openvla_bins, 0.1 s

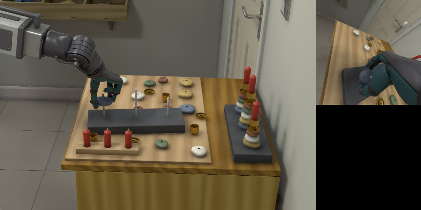R -165 -14 1629, -5 88 47, 62 -34 71, 53, tips 15 11 122, 24 79 123, 7 78 122, -8 29 66, -17 31 58. Base. Camera 1667, 3 -88 -48

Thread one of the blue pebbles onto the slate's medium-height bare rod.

130 119 142 128 128 128 166 128 128 128 128 128 128 127 128 129 128 128 128 128 128 127 128 128 128
